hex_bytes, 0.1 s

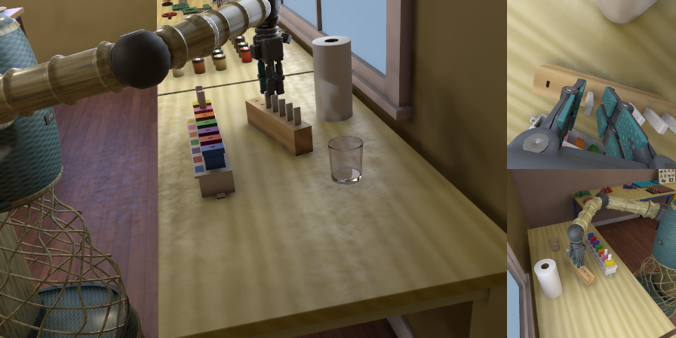R 2 471 1441, 0 100 0, 43 0 -90, 29. Camera 604, -5 45 89, 99 11 0

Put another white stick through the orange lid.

80380682D800800800BE1
